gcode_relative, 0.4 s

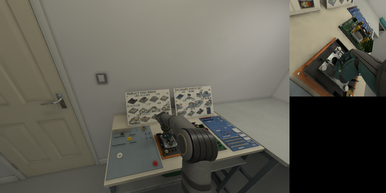R 483 -99 30, 0 30 -96, -1 -96 -30, 0, tips 15 33 91, 17 44 92, 5 31 60. Base. Camera 30 142 629, 87 -16 -46, -18 -98 0

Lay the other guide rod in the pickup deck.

G91 G1 X-11.1 Y3.9 Z7.8
